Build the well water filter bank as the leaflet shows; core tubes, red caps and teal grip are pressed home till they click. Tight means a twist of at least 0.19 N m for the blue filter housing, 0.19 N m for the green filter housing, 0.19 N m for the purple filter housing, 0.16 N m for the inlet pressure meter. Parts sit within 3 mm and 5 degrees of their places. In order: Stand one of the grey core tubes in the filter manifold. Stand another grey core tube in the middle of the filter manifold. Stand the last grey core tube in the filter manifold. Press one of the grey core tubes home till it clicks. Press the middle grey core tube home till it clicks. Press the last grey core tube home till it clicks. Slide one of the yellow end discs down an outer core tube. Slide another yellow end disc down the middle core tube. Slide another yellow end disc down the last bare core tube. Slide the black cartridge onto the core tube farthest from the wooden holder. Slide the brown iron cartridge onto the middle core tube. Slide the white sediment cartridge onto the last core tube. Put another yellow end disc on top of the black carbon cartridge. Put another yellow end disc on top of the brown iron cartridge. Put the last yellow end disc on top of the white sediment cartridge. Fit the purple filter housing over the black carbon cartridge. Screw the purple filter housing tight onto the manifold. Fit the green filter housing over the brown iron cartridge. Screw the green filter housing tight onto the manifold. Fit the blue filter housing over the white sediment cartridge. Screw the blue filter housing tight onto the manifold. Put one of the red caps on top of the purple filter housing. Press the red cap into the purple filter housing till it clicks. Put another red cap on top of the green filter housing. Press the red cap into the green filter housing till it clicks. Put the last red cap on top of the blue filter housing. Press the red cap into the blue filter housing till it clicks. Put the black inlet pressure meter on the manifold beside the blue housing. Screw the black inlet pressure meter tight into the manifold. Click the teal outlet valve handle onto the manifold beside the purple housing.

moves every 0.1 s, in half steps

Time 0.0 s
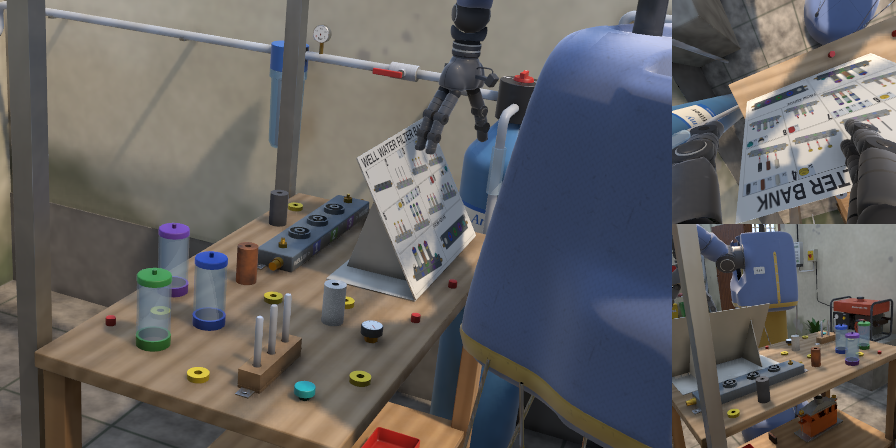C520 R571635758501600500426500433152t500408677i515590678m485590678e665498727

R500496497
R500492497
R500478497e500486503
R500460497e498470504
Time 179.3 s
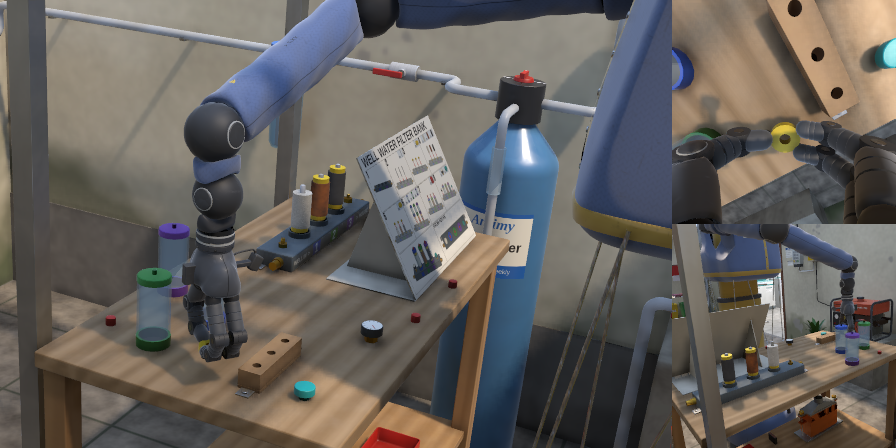C520 R464687603499600500552500414025t500475658i515523660m485522660e517555685

R570460583500488497500e532462598
R570468585501488499500e538466598
R568476590501488499500e542474594
R561476591500486497500e547470593
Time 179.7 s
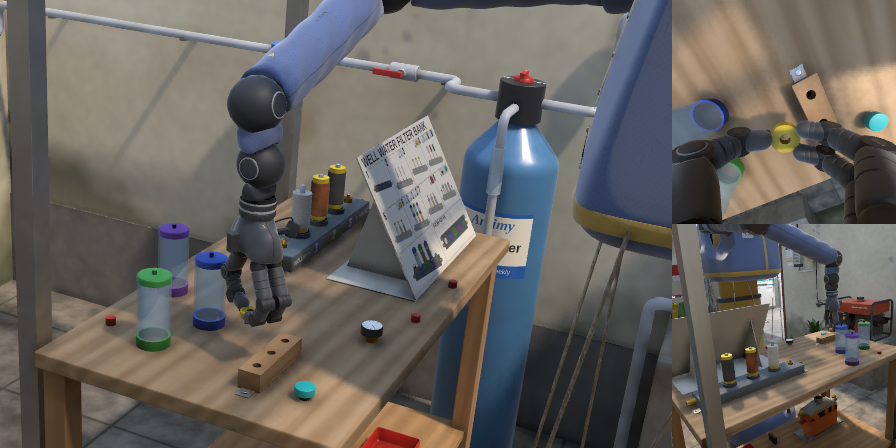C520 R477680619499600500558501419025t500475658i515523660m485522660e525548706

R552476596500484497500
R543474601501484499500
R535474604501486499500
R526474606500486497500
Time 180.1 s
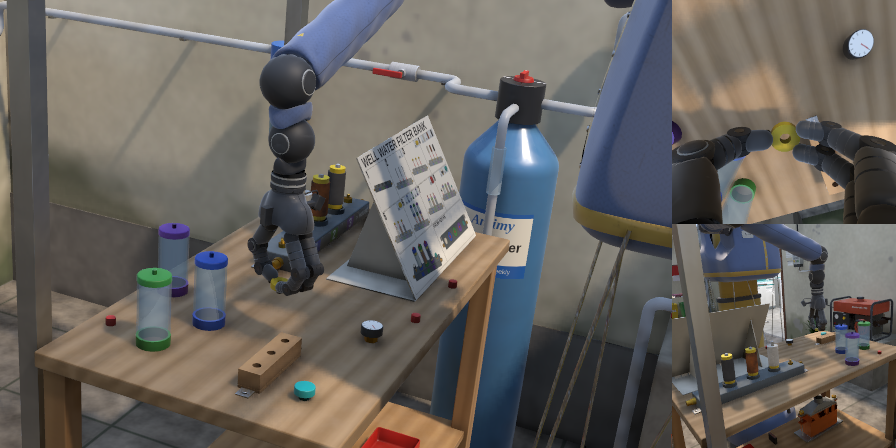C520 R488675642499600500568500426024t500475658i515523660m485522660e537541725

R517472608500484497500e559464574
R510474610501484499500e558462566
R505472609500484500500e562466565
R505474609500484500500e559468559
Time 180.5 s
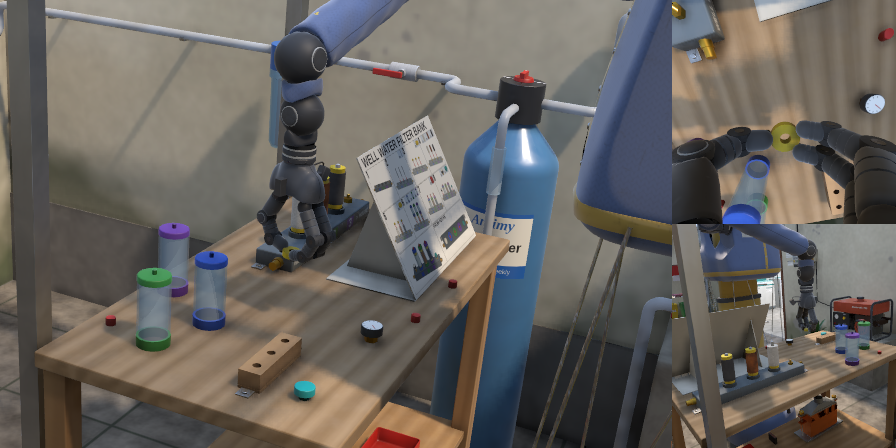C520 R491669666500600499576500435024t500475658i515523660m485522660e551533741

R503474611501484499500
R500472610503486500500
R500470610503486500500
R502474609501486499500e556474544
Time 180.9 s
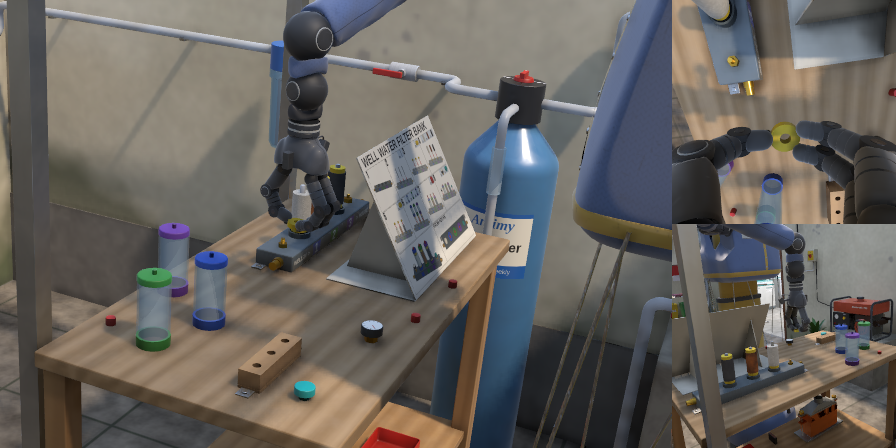C520 R492665687500600500582500443024t500475658i515523660m485522660e564527752

R499472609500486500500e555472537
R499472609501486501500e554472535
R503476608501488499500i500496498
R499468609500488500500
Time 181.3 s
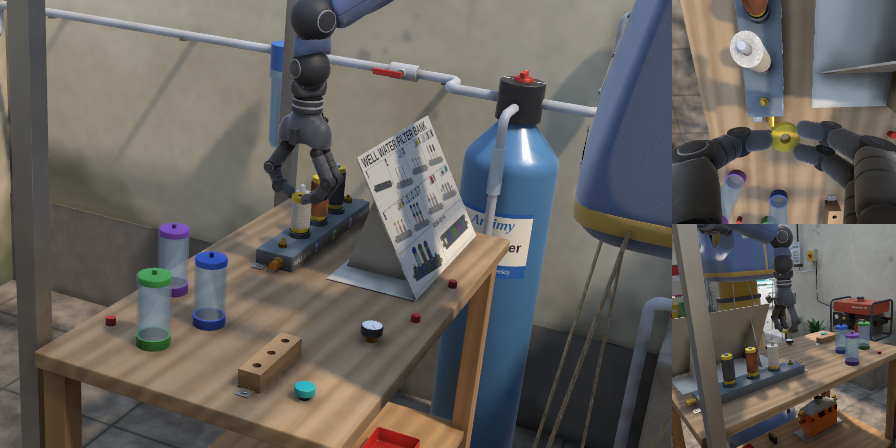C520 R492659714500600500588500453024t500475658i515523660m485522660e575520759

R502476609501488499500
R502474606503490500500
R502488582501494501500e525492513
R503506554501496501500
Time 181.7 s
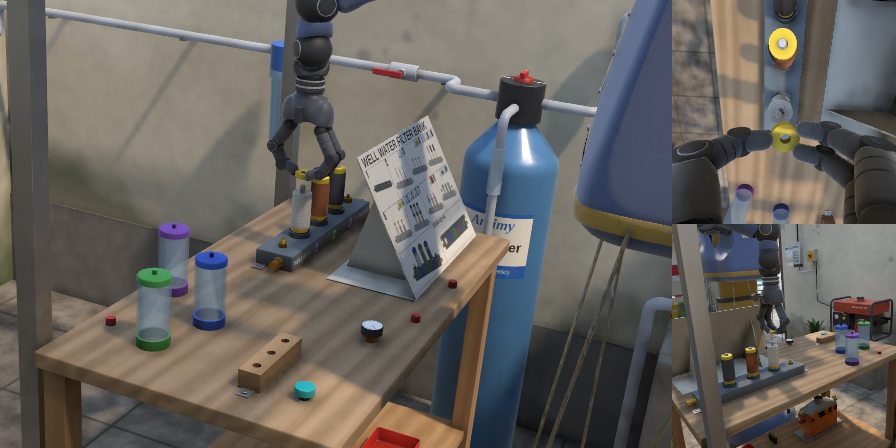C520 R493656736500600499591499459024t500475658i515523660m485522660e584517763

R500516527
R500518506
R500514497
R502506496
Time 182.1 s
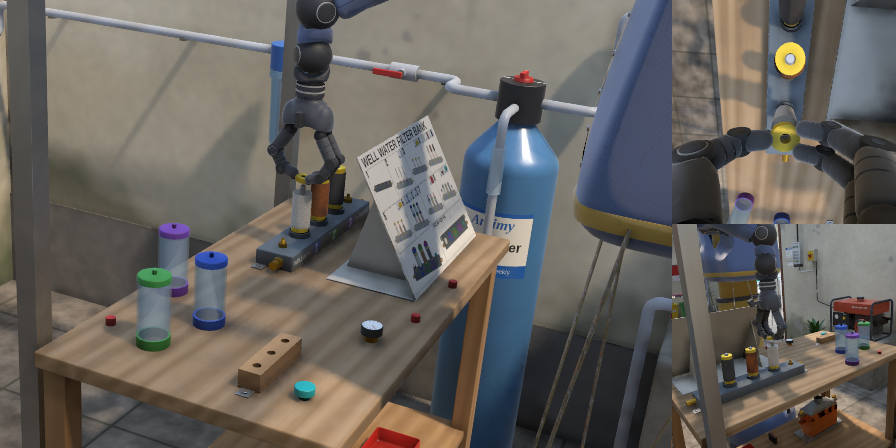C520 R493659740500600500592500460024t500475658i515523660m485522660e584519764

hold
R503498497
hold
hold
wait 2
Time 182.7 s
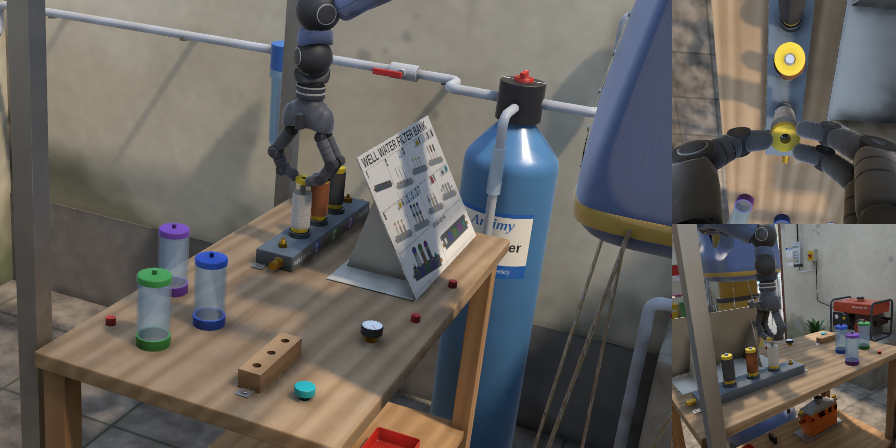C520 R493660740500600500592500460024t500475658i515523660m485522660e584520764

hold
hold
R502496496
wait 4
R499498496499500496500
R499502496
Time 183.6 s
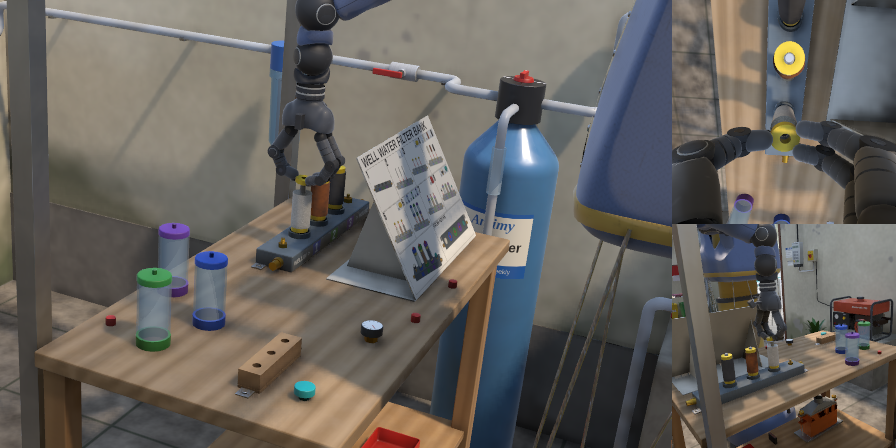C520 R493660739501600499592499460024t500475658i515523660m485522660e583520763

R499504496
R503506497
R503506497
R501506499
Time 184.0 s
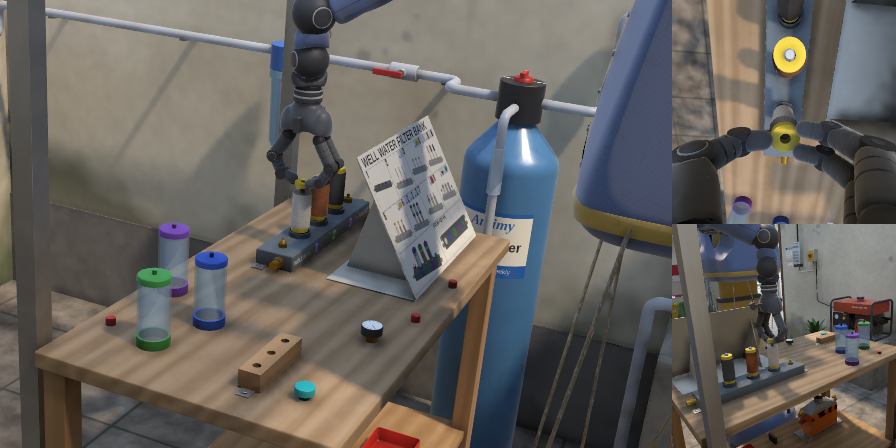C520 R493662739502600499592498460024t500475658i515523660m485522660e582521763

R500506497
R500504497
hold
hold
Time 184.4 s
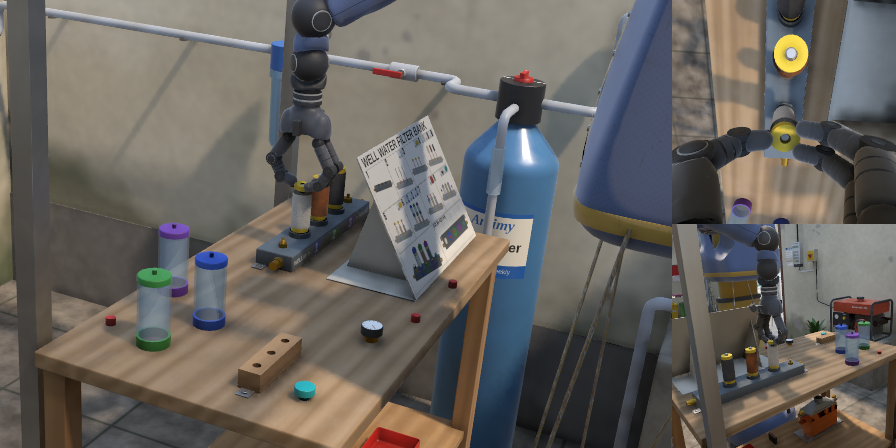C520 R493663739502600499592498460024t500475658i515523660m485522660e582522763

R503498497
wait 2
R500502497
R500508497t500502500
R500508497t500501500i500499500m500499500
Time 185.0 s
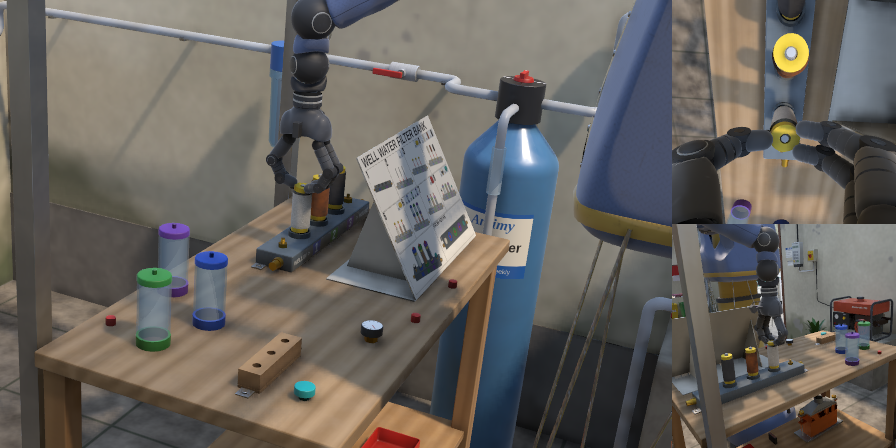C520 R493665739502600499592498460024t500475658i515523660m485521660e582522762

R502504496t500499500i500501500m500501500
R502500496t500498499i500502500m500502500
Rt500497499i500504500m500504500
Rt500496500i500505500m500505500
